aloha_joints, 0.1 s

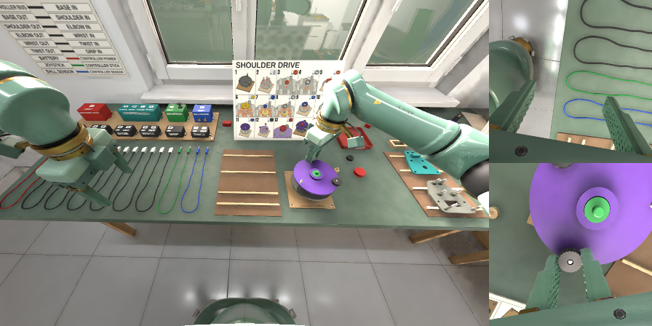R joints 87 41 -70 97 -145 123 152, 555 -218 105, -1 0 -100, -62 79 1, 25. L joints 111 72 -89 131 -123 115 106, 410 298 172, 0 0 -100, 100 -9 0, 77. Torso joints 190. Base. Head 0 51. Camera 211 0 496, 63 0 -78, 0 -100 0
[1.935, 1.262, -1.545, 2.294, -2.142, 2.008, 1.852, 0.70, 1.511, 0.721, -1.214, 1.693, -2.539, 2.146, 2.645, 0.22, 0.190, 0.000, 0.000, 0.000, 0.000, 0.891]

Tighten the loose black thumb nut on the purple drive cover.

[1.935, 1.261, -1.545, 2.295, -2.142, 2.009, 1.853, 0.70, 1.513, 0.722, -1.215, 1.690, -2.536, 2.146, 2.634, 0.35, 0.190, 0.000, 0.000, 0.000, 0.000, 0.891]
